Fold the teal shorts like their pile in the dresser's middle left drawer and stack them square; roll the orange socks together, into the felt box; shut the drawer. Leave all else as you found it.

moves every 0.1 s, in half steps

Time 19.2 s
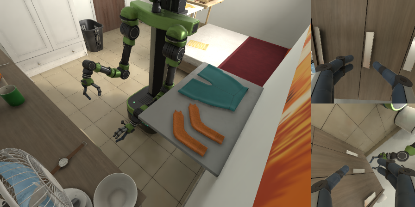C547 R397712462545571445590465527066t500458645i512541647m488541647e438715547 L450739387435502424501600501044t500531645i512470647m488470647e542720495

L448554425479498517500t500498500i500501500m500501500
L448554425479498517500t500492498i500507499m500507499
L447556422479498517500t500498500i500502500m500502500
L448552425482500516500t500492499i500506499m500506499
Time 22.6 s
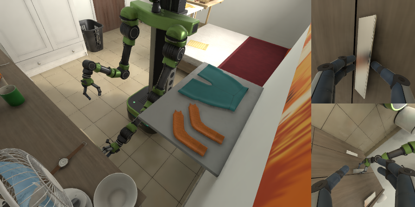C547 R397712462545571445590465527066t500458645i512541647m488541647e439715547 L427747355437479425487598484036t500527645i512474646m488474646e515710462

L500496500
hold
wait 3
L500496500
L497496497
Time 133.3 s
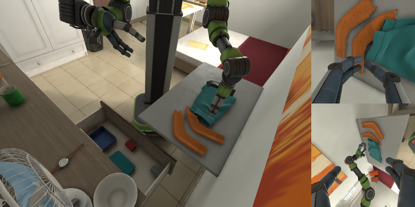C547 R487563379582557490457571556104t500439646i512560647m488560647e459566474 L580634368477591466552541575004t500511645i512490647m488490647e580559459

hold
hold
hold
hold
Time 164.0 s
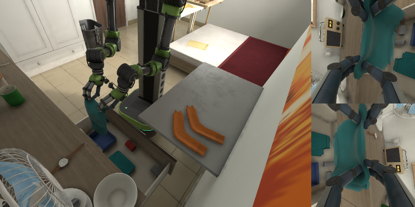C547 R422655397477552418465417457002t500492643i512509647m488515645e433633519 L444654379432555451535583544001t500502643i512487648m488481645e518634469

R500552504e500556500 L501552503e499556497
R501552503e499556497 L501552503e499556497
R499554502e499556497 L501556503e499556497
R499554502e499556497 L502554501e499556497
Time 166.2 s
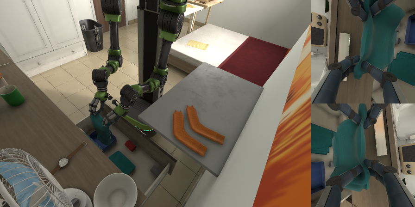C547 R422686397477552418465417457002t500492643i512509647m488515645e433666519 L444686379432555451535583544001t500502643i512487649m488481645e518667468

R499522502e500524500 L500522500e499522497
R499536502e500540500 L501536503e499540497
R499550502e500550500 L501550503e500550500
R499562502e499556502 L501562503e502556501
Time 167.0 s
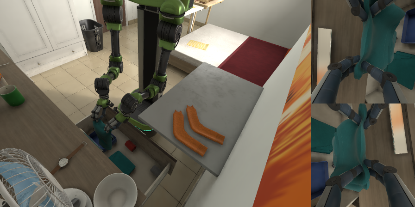C547 R422702397477552418465417457002t500492643i512509647m488515645e433681519 L444702379432555451535583544001t500502643i512487649m488481645e518682469

R498554504e500556500 L501552503e498556499
R499556502e500556500 L501556503e498556499
R499556502e500556500 L502556501e500556500
R499552502e501556498 L502554501e499556497
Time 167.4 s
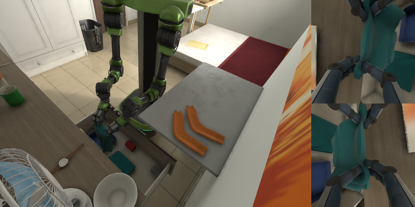C547 R422712397477552418465417457002t500492643i512509647m488515645e433690519 L444711379432555451535583544001t500502643i512487649m488481645e518691469

R501554503e500556500 L500554500e499556497
R501554503e500556500 L500554500e499556497
R501556503e500556500 L499554502e498556499
R499554502e500556500 L501554503e498556499
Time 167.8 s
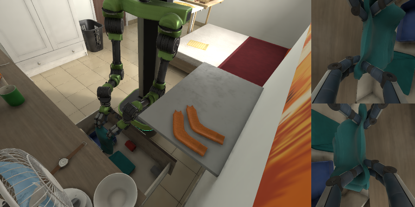C547 R422721398477552418465417457002t500492643i512509647m488515645e433699519 L444720379432555451535583544001t500502643i512487649m488481645e518700469

R499554502e500556500 L501552503e498556499
R499552502e499556497 L502552501e499556497
R499548502e499556497 L500548500e499556497
R499540502e500554496 L500540500e498554495
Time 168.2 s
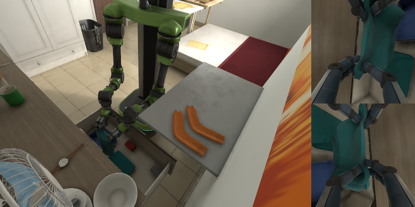C547 R422729398477552418465417457002t500492643i512509647m488515645e433708519 L444729379432555451535583544001t500502643i512487649m488481645e518709469

R499526502e500538496 L500526500e497538497
hold
hold
hold
hold
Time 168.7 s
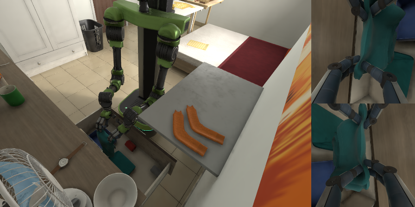C547 R422732398477552418465417457002t500492643i512509647m488515645e433713518 L444731379432555451535583544001t500502643i512487649m488481645e518714468

hold
hold
R509500489497500501500 L511500490497500501500
R519500476496500505500 L519500476497500503500
R527500464493500506500 L527502464494500504500
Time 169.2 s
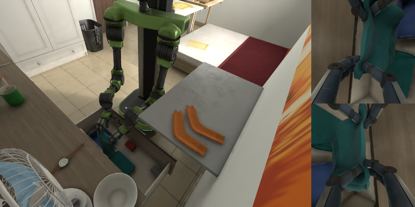C547 R423732395477551417466416458002t500492643i512509647m488515645e433712518 L445732376431553451534584543001t500502643i512487649m488481645e518714468

R528498460493500506500 L529502458493500506500
R529500458493500506500 L531500459493500506500
R529500458493500506500 L531500459493500506500
R531498459491500507500 L531500459491500505500
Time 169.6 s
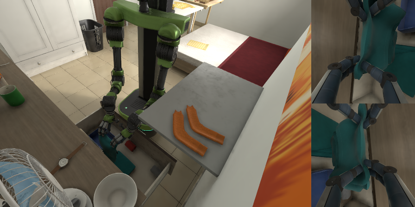C547 R428732388475547415469413461002t500493643i512509647m488515645e435711513 L450732370430550449532586540001t500502643i512487649m488481645e519713466

R529500458491500507500 L530500456491500505500
R528500456491500507500 L527500453491500505500
R526502450492500508500 L526502450491500507500
R525504448492500508500 L525504448491500507500
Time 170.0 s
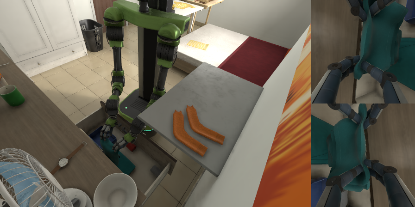C547 R432732381473542413472410466002t500493643i512509647m488515645e436709509 L455732362428545447529589536001t500502643i512487649m488481645e520713464

R525504448491500507500 L525506448491500507500
R525506448491498507500 L526506446491500507500
R525506448491498507500 L524504445491500507500
R524504445491500507500 L526506446491500507500
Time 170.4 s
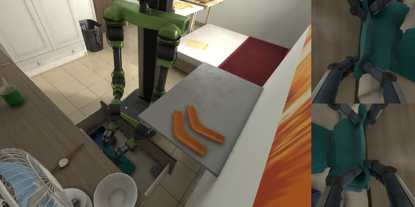C547 R436733372472536411476408470002t500493643i512509647m488515645e438706502 L459733353426539445526592531001t500502643i512487649m488481645e520712460

R523504447491500507500 L523504447491500507500
R523504447491500507500 L526504446491498507500
R522504449492500508500 L522504449491498507500
R510504456493500506500 L511504455492500508500
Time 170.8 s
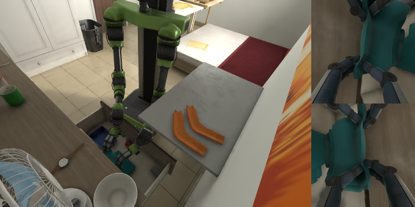C547 R440734363470531410479406474002t500493643i512509647m488516645e441703495 L462734344425533443522594527001t500502643i512487649m488481645e521710455

R496504463493500506500 L494504463493500506500
R484504471493500506500 L485504469493500506500
R477504473493500506500 L479502473494498504500
R476502474493500506500 L478504475494500504500
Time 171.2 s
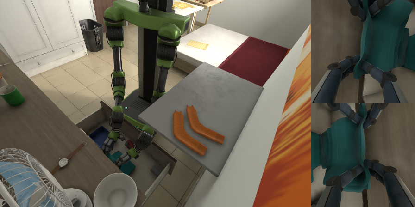C547 R438735357470527409482404478002t500493642i512509647m488516645e441700491 L460735339424529442519595523001t500502643i512487649m488481645e520709451

R475502476493500506500 L478502475494500504500
R483502484 L484502482494500504500
hold
hold
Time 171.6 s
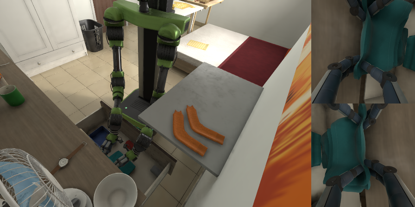C547 R435736354469524408484403480002t500493642i512509647m488516645e440698488 L458736336423526441517596521001t500502643i512487649m488481645e519707448

hold
hold
hold
R499502502 L501500503
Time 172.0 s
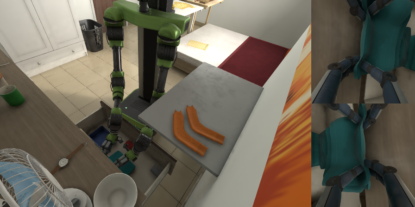C547 R435736354469524408484403480002t500493642i512509647m488516645e440698488 L458736336423526441517596521001t500502643i512487649m488481645e519707449

R499512502e498516499 L501512503e499514497
R499530502e500534500 L499528502e499532497
R498544504e500550500 L500544500e499548497
R499546502e500550500 L500544500e499548497
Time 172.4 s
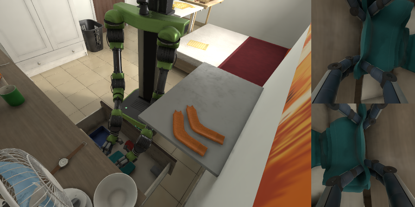C547 R435741354469524408484403480002t500493642i512509647m488516645e440702488 L458741336423526441517596521001t500502643i512487649m488481645e519711449

R499534502e500538500 L500534500e499538497
hold
hold
hold
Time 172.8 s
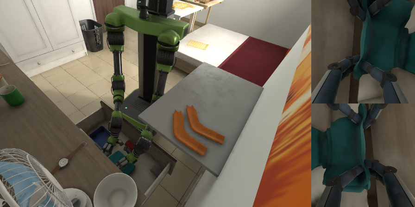C547 R435744354469524408484403480002t500493642i512509647m488516645e440707488 L458745336423526441517596521001t500502643i512487649m488481645e519716448

hold
hold
hold
hold
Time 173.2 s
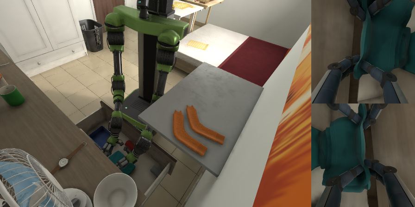C547 R435745354469524408484403480002t500493642i512509647m488516645e440707488 L458745336423526441517596521001t500502643i512487649m488481645e519716448

hold
hold
hold
hold
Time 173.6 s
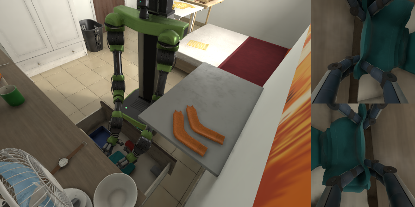C547 R435745354469524408484403480002t500493642i512509647m488516645e440707488 L458745336423526441517596521001t500502643i512487649m488481645e519716448

hold
hold
hold
hold
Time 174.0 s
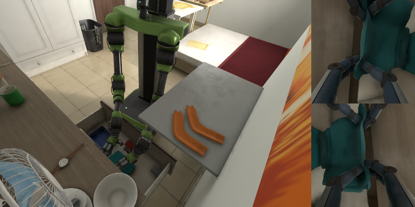C547 R435745354469524408484403480002t500493642i512509647m488516645e440707488 L458745336423526441517596521001t500502643i512487649m488481645e519716448

hold
hold
hold
hold
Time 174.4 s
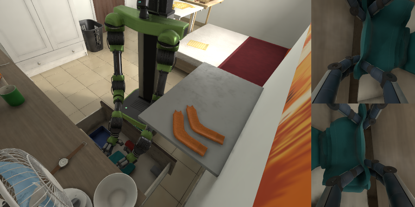C547 R435745354469524408484403480002t500493642i512509647m488516645e440707488 L458745336423526441517596521001t500502643i512487649m488481645e519716448

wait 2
R498500499497500503500 L498498499497500503500
R495502496493500506500 L496500494493500506500
R492504492491500507500 L493502491491500507500
R491504492488500508500 L493504491490500509500
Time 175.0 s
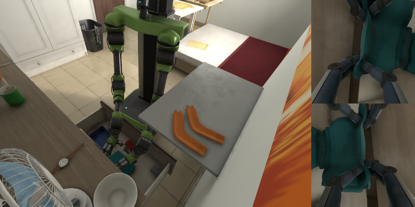C547 R435745353469521407486402483002t500493642i512509647m488516645e441706488 L457745335423523441515597518001t500502643i512487649m488481645e519716448

R491504492491500507500 L491502490490500509500
R492504492493498506500 L493502491
R492502492494500504500 L494500493494500504500
R493502495494500504500 L494502493495500502500
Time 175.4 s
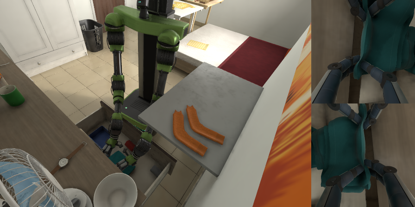C547 R434746352468515406489401487002t500493642i512509647m488516645e440706487 L456746333422518440511598514001t500502643i512487649m488481645e519716448

R493500495 L494500493495500502500
R493500495496500505500 L494500493495500502500
R492500494 L493500495497500503500
R492500494497500503500 L493502495496500505500
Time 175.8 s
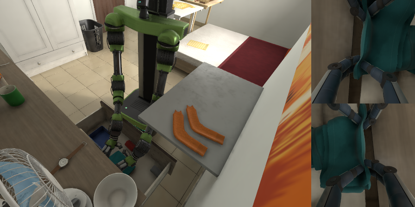C547 R433746350468513406491401490002t500493642i512509647m488516645e440705486 L455746332422515440510599512001t500502643i512487649m488481645e519716447

R493502497497500503500 L493500495
hold
L498498499
hold
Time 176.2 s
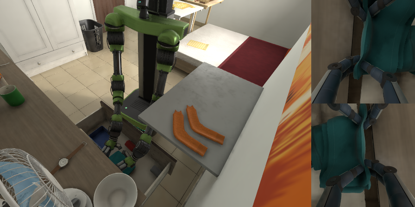C547 R432747350468511406493401491002t500493642i512509647m488516645e440704485 L454747331421513439508599511001t500502643i512487649m488481645e518715446

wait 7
R499494502 L502496501
R499492502 L502494501497498501500
R499490502499500502500 L502492501
R501490503 L501490503
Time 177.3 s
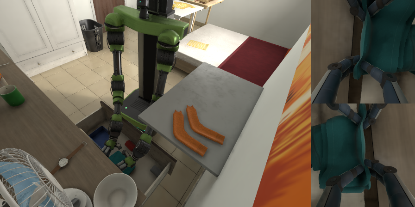C547 R432746350468511406493401491002t500493642i512509647m488516645e440704485 L454746331422512439508599510001t500502643i512487649m488481645e518716447

R500490504497500501500 L501490503497500501500
R500492504497500501500 L501490503497500501500
L501492503497500501500
R499494502 L500494500
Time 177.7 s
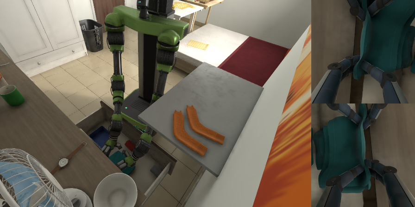C547 R432745350468510406493401492002t500493642i512509647m488516645e440705485 L454745331422511439507599509001t500502643i512487649m488481645e519716447

hold
hold
hold
hold
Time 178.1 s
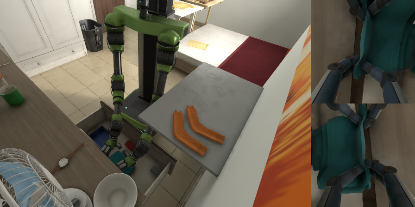C547 R432745350468510406493401492002t500493642i512509647m488516645e440705485 L454745331422511439507599509001t500502643i512487649m488481645e519716447

hold
hold
hold
hold
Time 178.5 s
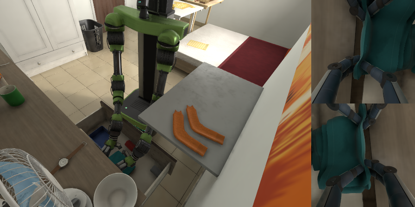C547 R432745350468510406493401492002t500493642i512509647m488516645e440705485 L454745331422511439507599509001t500502643i512487649m488481645e519716447

hold
hold
hold
hold
